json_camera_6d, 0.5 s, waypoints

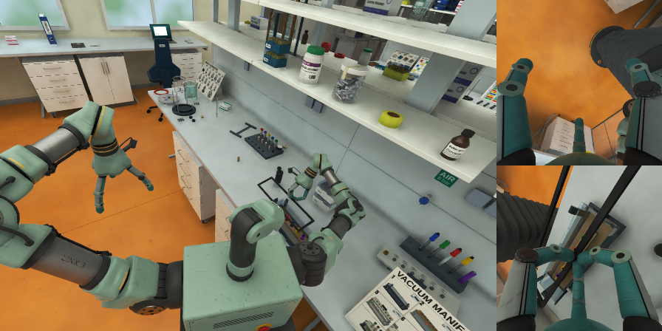R 224 168 1165, -53 80 29, 67 18 72, 5, tips 0 -17 133, 6 2 132, -7 3 132. L -389 73 688, -10 76 64, 97 -6 22, 142, tips 0 82 147, 71 -41 147, -71 -41 147. Base. Camera 1903, 11 -76 -64
{"right": {"position": [0.224, 0.168, 1.165], "rotation": [-0.524, -0.575, 0.628, 0.669, 0.179, 0.722], "gripper": 0.005, "thumb": [0.000, -0.017, 0.133], "index": [0.006, 0.002, 0.132], "middle": [-0.007, 0.003, 0.132]}, "left": {"position": [-0.389, 0.073, 0.688], "rotation": [-0.203, -0.644, 0.737, 0.974, -0.055, 0.220], "gripper": 0.142, "thumb": [0.000, 0.082, 0.147], "index": [0.071, -0.041, 0.147], "middle": [-0.071, -0.041, 0.147]}, "base": [0.000, 0.000, 0.000]}

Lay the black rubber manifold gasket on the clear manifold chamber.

{"right": {"position": [0.229, 0.172, 1.159], "rotation": [-0.522, -0.582, 0.624, 0.666, 0.179, 0.724], "gripper": 0.000, "thumb": [0.000, -0.013, 0.130], "index": [0.001, 0.000, 0.129], "middle": [-0.001, 0.001, 0.129]}, "left": {"position": [-0.381, 0.076, 0.680], "rotation": [-0.202, -0.651, 0.732, 0.974, -0.051, 0.223], "gripper": 0.142, "thumb": [0.000, 0.082, 0.147], "index": [0.071, -0.041, 0.147], "middle": [-0.071, -0.041, 0.147]}, "base": [-0.083, -0.034, -0.023]}
